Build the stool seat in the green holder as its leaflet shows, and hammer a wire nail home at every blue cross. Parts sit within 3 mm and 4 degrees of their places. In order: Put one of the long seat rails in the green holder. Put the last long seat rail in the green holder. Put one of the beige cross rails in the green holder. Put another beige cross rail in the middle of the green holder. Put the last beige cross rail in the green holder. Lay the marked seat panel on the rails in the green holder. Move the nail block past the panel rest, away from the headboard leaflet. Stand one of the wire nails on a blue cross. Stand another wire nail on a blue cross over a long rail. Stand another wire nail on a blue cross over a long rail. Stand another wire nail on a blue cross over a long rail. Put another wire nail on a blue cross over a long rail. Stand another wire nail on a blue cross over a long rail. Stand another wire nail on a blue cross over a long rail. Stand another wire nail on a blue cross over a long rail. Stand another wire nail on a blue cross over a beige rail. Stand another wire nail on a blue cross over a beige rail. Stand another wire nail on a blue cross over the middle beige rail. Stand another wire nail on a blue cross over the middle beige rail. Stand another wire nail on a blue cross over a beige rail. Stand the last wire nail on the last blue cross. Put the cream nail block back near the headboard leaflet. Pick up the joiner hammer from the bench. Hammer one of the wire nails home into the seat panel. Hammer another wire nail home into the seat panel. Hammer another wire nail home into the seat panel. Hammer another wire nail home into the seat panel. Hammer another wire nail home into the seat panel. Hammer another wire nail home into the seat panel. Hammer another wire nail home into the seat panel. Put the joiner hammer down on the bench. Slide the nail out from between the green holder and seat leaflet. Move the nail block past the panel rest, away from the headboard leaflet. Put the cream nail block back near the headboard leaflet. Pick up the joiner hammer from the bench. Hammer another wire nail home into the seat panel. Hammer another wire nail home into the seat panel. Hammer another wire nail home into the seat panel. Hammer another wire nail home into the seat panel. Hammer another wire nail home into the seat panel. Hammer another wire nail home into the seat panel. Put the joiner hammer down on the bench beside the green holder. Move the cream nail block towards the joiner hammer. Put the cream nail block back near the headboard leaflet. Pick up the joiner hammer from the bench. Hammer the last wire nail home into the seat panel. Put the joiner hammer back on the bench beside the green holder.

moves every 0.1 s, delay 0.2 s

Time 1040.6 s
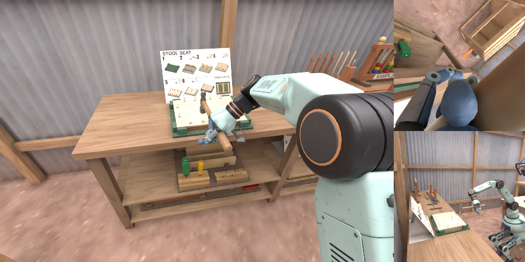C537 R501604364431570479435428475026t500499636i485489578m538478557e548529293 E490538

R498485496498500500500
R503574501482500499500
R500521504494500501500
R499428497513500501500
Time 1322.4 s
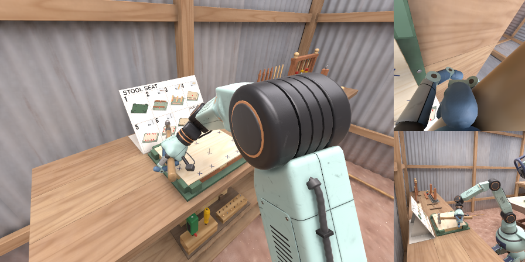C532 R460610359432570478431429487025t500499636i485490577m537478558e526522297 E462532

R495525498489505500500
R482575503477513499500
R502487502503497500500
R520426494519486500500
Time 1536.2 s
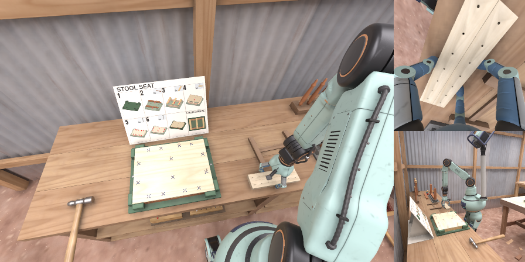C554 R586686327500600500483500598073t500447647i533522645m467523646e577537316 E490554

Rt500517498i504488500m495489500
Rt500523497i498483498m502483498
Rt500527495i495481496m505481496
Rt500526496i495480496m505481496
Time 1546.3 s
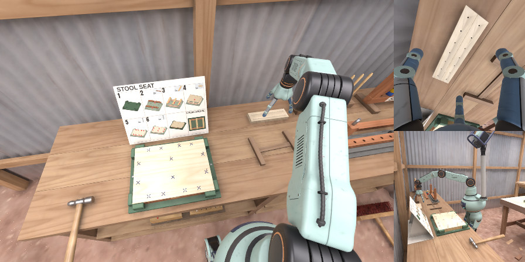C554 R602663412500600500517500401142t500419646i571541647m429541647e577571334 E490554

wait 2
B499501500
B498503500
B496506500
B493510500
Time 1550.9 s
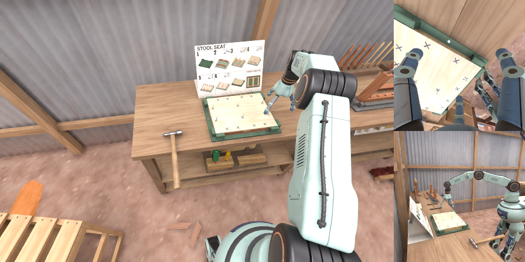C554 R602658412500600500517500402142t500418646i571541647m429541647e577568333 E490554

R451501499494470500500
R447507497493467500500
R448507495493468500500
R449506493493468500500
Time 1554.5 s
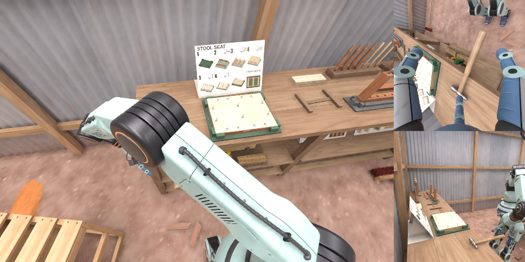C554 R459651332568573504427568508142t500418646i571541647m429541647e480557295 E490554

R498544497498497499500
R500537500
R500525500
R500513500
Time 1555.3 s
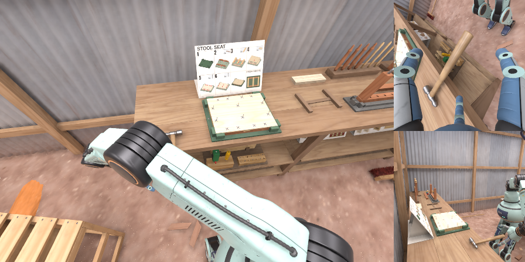C554 R456674326570570510430571489142t500418646i571541647m429541647e472573293 E490554

R507508501
R516516502
R523523503
R527527504
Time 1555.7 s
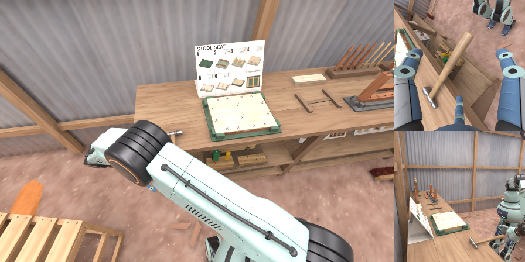C554 R458676326570571510430571489142t500418646i571541647m429541647e472573293 E490554

R528530504
R528530504
R527527503501500501500
R525525503
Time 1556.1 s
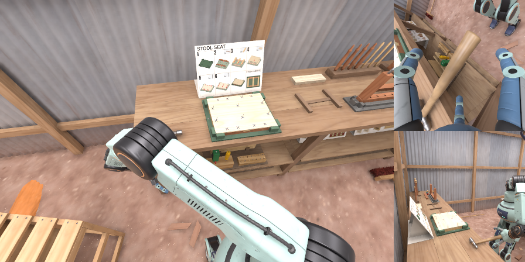C554 R470688328570570510430571489142t500418646i571541647m429541647e474575297 E490554

R518519502
R513514502
R511511502
R511510501
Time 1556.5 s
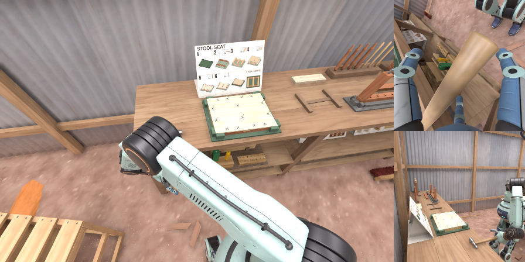C554 R480698329570571510430571489142t500418646i571541647m429541647e476579301 E490554

R510510501
R509509501
R506505501
hold
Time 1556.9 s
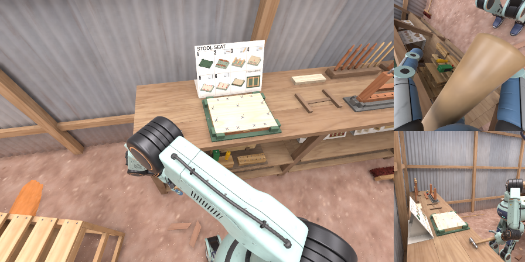C554 R484703330570571510430570489142t500418646i571541647m429541647e477582303 E490554

hold
R499500500
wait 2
R501501500
hold
R501501500
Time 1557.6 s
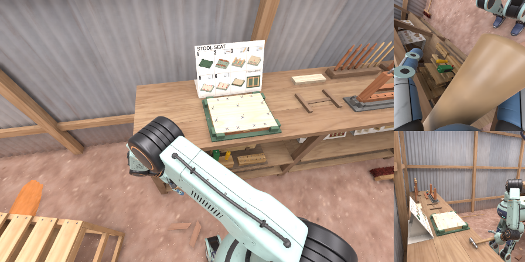C554 R485704330570571510430570489142t500418646i571541647m429541647e477582304 E490554

hold
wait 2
Rt500506503i497499501m503498502
Rt500528509i486493506m514492506
Rt500561509i466483510m533480510
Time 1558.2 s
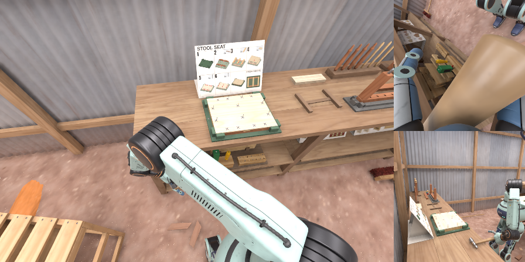C554 R485704330570571510430570489142t500418646i571541647m429541647e477582304 E490554

Rt500586495i455478509m543474508
Rt500590473i458479504m540476504
Rt500558474
Rt500530480i486493499
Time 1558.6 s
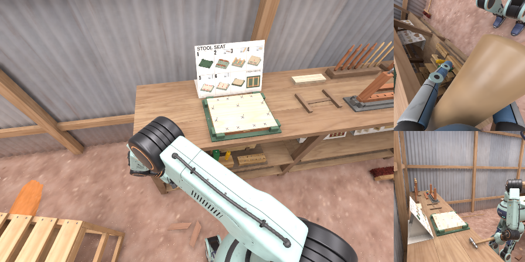C554 R485704330570571510430570489049t500491654i537525657m462521657e477582304 E490554

Rt500506495i491494498m515491496
Rt500501497i454469466m550471461
Rt500487502i446463405m553470400
Rt500479500i484485371m511495371
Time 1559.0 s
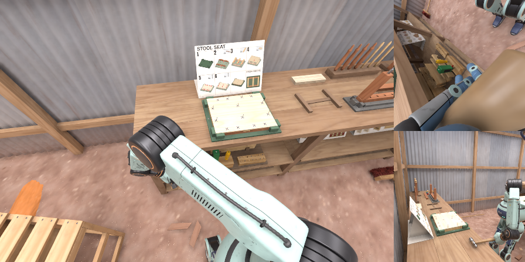C554 R485704330569572510429570490026t500525637i515515656m486507655e477582304 E490554

Rt500475503i505502380m491518386
Rt500474510i510507389m489522404
Rt500472519i512508392m489521409
Rt500476521i512508394m487523408
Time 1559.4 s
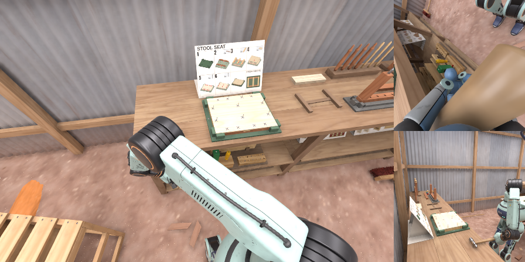C554 R485704330569571510429570490029t500530612i489494629m512479613e477582304 E490554

Rt500477522i513508394m489522410
Rt500474527i513508395m490521410
Rt500473527m487522410
R500500500t500479523i514508396m490521411
Rm487522410
R500499500t500478524m489521411
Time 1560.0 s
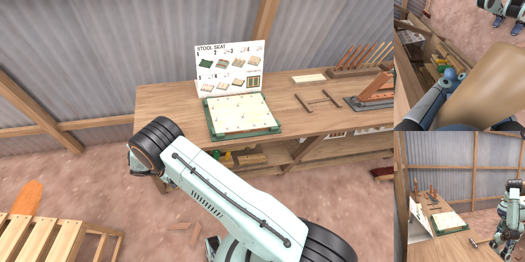C554 R485704330569571510430570489029t500529607i488494627m513478613e477582304 E490554

Rt500475526i515508397m490520412
R500495500t500477525m487521411
R500488500t500473528i516508398m490520412
R500480500t500475529m490519413
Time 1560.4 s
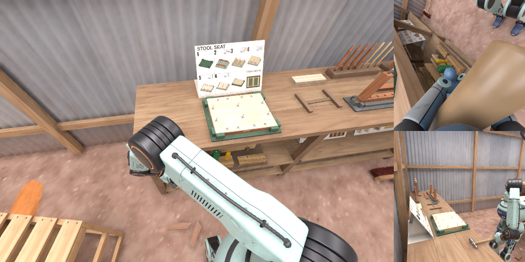C554 R485703330570571510430570489030t500528605i487495626m513478613e477582304 E490554

R501475500t500479527m478525411
R500472500t500478528i516508399m473528412
R500471500t500474530i517508399m472526411
R500473500t500469533m470526412
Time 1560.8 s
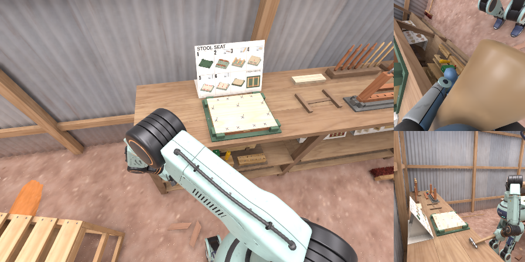C554 R486694330570571510430570489029t500527602i487495627m513478613e479575303 E490554

R500477500t500465535m472525412
R499485500t500460536i517508400m470525413
R499492500t500457537i518508400m472525413
Rt500454537m472523412
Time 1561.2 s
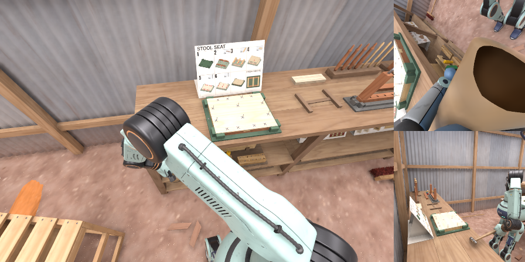C554 R486685330570571509430570488029t500528603i487495627m513478613e481565302 E490554

Rm469523413
Rt500455536i518508401m471523413
Rm471521413
Rm468522413
Rm470521413
Rt500455535m470519413
Rt500455536m468520414
Rt500455535m470519413
Rt500455536m467520414
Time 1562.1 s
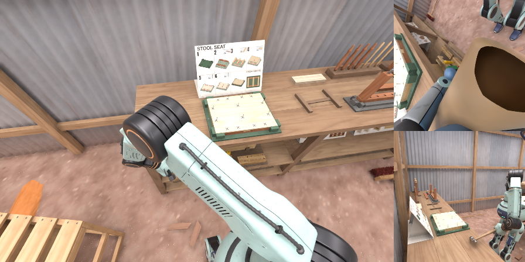C554 R486683330570571509430571488029t500528603i486495626m513478613e481564302 E490554

R500504500t500452535m469519414
R500512500503500500500t500457535i519507402m469518414
R499520500t500455535i519508402m467519414
R499525500t500453537i519507403m468520414
R500526500t500457536m468518414
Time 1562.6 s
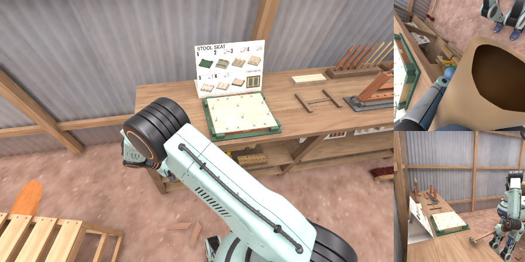C554 R486685330570570509431571488029t500527601i485495625m514478612e480567302 E490554

R500524500t500459535i520506403m466520415
R500520500t500455536i518506404m468520414
R500514500i520507404m469518414
R500510500t500454540m467519415
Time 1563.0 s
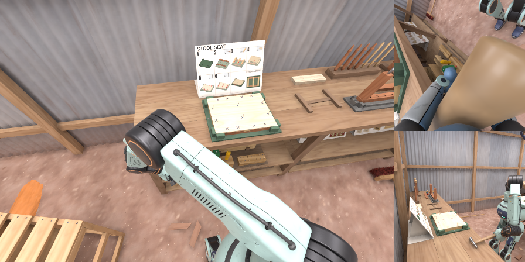C554 R485696330571570510431571489030t500526601i484496624m514478612e478576303 E490554

R500507500t500464538m469519414
R500507500500500500500t500477534m467520415
R500507500t500480532m469520414
R500506500t500480532m474519413
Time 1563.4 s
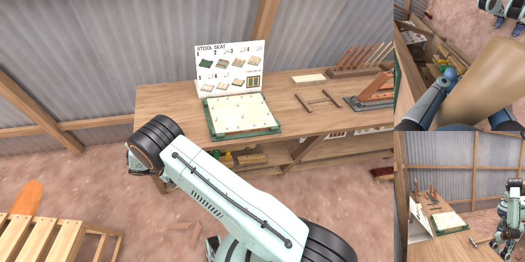C554 R485701330570570510430571490028t500525597i484496624m514478612e477581303 E490554

Rt500475535i520507403m484519414
Rt500470537m489519415
Rt500465539m491517416
Rt500459541i520508403m488519415
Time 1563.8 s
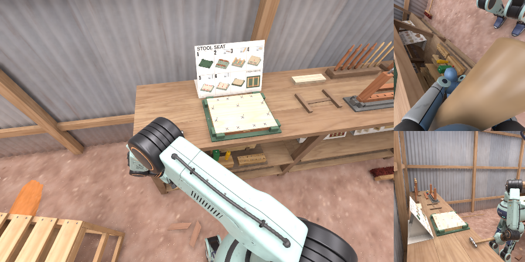C554 R485704330570570510431571490029t500526598i484496624m514478612e477583304 E490554

Rt500456541m491518416
Rt500454541m491517416
Rt500451541m489518415
Rm492517416
Rm489519415
Rt500452540m491519416
Rt500482528i511503408m501513421
Rt500459540i490491434m521499444
Rt500429546i491492479m518498489
Rt500413544i521511521m490514532
Rt500399537i571540530m441545542
Ri577544520m426555528
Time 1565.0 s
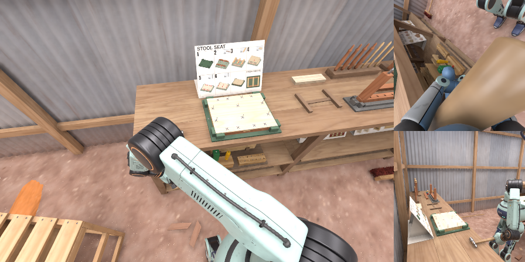C554 R485704330570570510430571490030t500525604i485496624m513474615e477583304 E490554

Ri558537502m442546507
Rt500481496i530516493m470526495
Rt500496501i516508493m489514496
Rt500496502i509504496m490512496
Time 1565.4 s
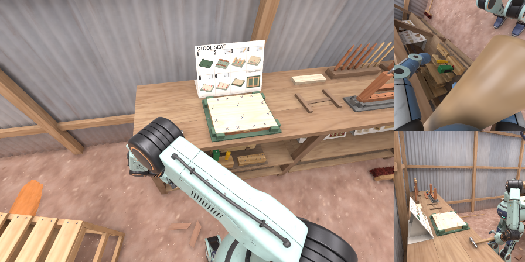C554 R485704330570570510430571490099t500434644i550531655m456515657e477583304 E490554

Rt500496502i505502498m492508497
Rt500498502m494505497
Rt500501502
Rt500501502m499502498
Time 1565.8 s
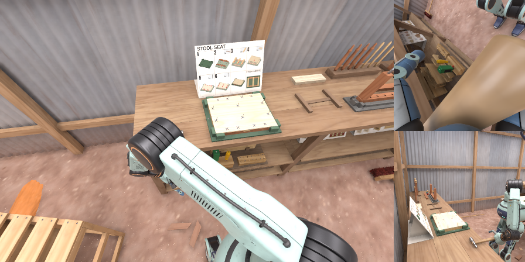C554 R485704330570570510431571490142t500422644i572543647m432537650e477583304 E490554

Ri499499500m498502498
Rt500499500i498498500m500501498
Rt500512500i489493500m509495499
hold
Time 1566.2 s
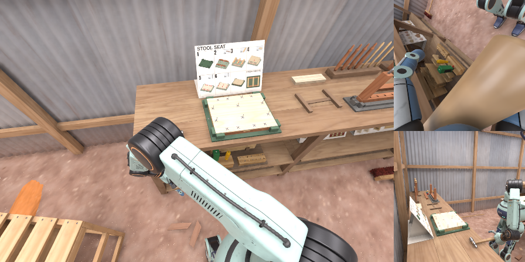C554 R485704330570570510431571490142t500422646i572542647m430539648e477583304 E490554

Rt500510501i492495499m508496499
Rt500505501i493496499m507496499
Rt500504500i492495499m508496499
Rt500504500i491495499m509495499
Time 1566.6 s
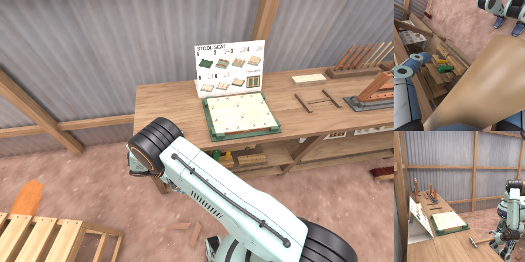C554 R485704330570570510431571490122t500433646i561535648m439535648e477583304 E490554

Rt500505500i497498500m503498500
Rt500503500
Rt500506501i487493500m513493500
Rt500501500i497498500m502499500
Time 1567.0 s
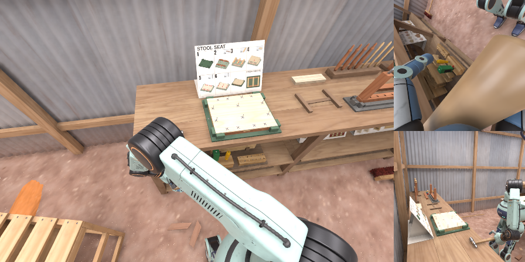C554 R485704330570570510431571490105t500438647i552530647m448530647e477583304 E490554

Rt500502500i496498500m504498500
Rt500498500i499500500m501500500
Rt500510500i490494499m510494499
Rt500511500
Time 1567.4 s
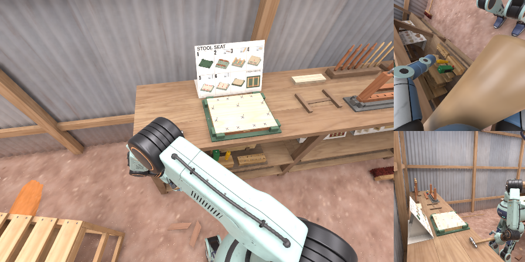C554 R485704330570570510431571490096t500442647i547527647m453527647e477583304 E490554

Rt500512499i490494495m510494495
Rt500509497i490494489m510494489
Rt500511492i492496491m508496491
Rt500511489i496498494m504498494
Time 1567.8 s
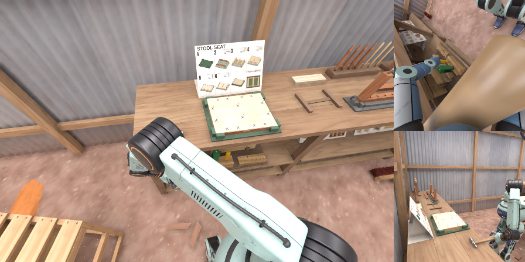C554 R485704330570570510431571490074t500452647i538522645m462522645e477583304 E490554

Rt500507493i498499496m502499496
Rt500503496
Rt500501498
Rt500502497
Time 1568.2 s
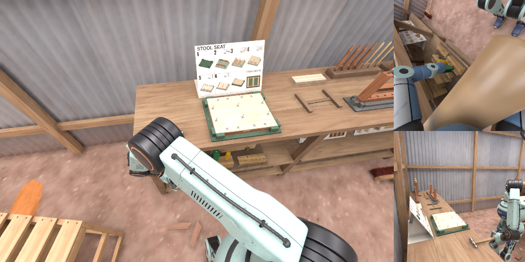C554 R485704330570570510431571490053t500465637i530517636m470517636e477583304 E490554

Rt500502501i495497498m505497498
Rt500499502i499499499m501499499
Rt500511498i490494499m510494499
Ri490494500m511494500
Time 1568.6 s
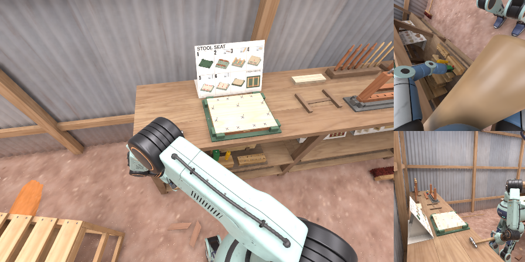C554 R485704330570570510431571490049t500467635i528516633m472516634e477583304 E490554

Rt500510497i489494500m511494500
Rt500508499i490494500m510494500
Rt500510500i495497500m505497500
Rt500506499i498499499m502499499
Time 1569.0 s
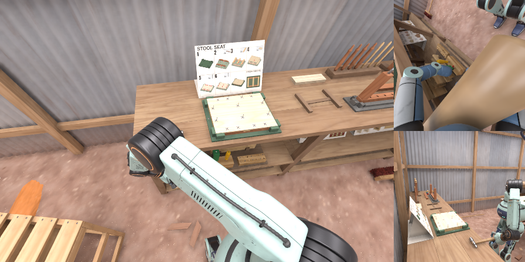C554 R485704330570570510431571490027t500477633i518510633m482510633e477583304 E490554

Rt500503496i492495494m508495494
Rt500502500i498499500m501499500
Rt500504498i493496496m507496496
Rt500510495i489494492m511494492
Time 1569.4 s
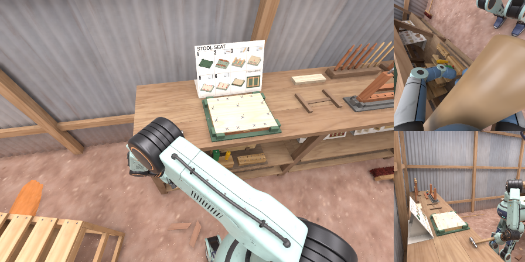C554 R485704330570570510431571490012t500485632i512507632m488507632e477583304 E490554

Rt500501500i499499500m501499500
Rt500498503i502502504m498502504
Rt500501504i499500504m501501504
hold
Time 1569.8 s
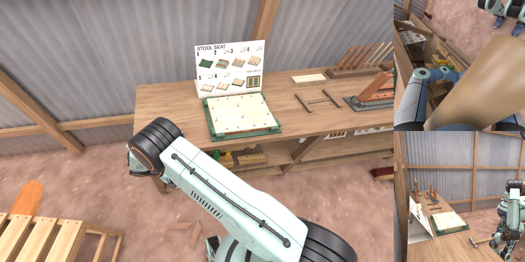C554 R485704330570570510431571490000t500491629i506503629m494502628e477583304 E490554

Rt500505500i496498500m504498500
Rt500505500i496498500
Rt500503498i495497497m505498497
Rt500503498
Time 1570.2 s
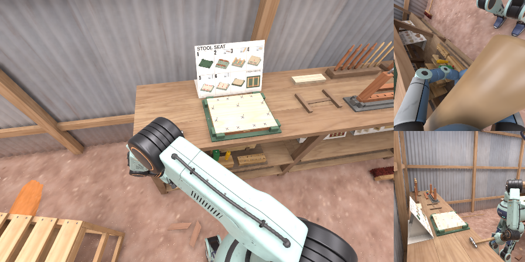C554 R485704330570570510431571490000t500492633i507504634m493504634e477583304 E490554

Rt500503497i495497496m505497497
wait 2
Rt500503499i497498498m503498498
Rt500510501i501501505m500500504
Rt500524503i500502513m500500513
Rt500535498i505506518m496501518
Rt500536492i508507516m489503516
Rt500529487i502502507m495499508
Ri503503503m498500503
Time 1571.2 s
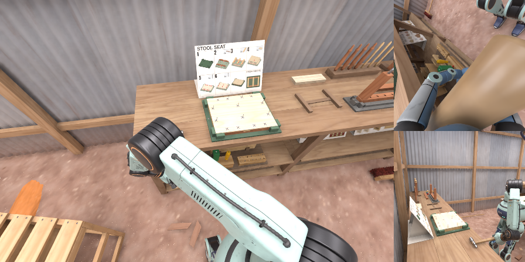C554 R485704330570570510431571490006t500504643i510511648m490510648e477583304 E490554

Rt500503497i496497499m505497499
Ri471480483m533480480
Rt500492501i446463423m555469421
Rt500482501i473479377m527486376
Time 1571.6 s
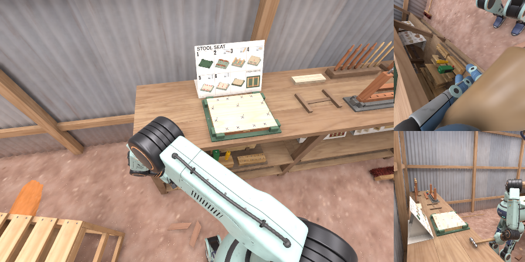C554 R485704330570571510430571490028t500525638i516516656m483509656e477582304 E490554

Rt500478501i502497377m496511383
Rt500472507i509507387m488522399
Rt500470516i512511392m488522411
Rt500467524i514511394m486523410
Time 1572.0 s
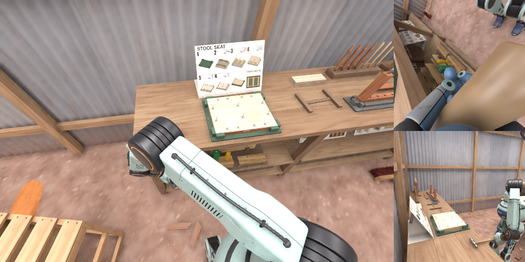C554 R485704330570571510430571490030t500531618i490492629m513478611e477582304 E490554

Rt500472526i513510395m488523411
Rt500479524i507506399m491521413
Rt500462535i492496414m509509431
Rt500440543i480487453m518501471
Rt500413546i497496497m498510518
Rt500395540i539521527m451535543
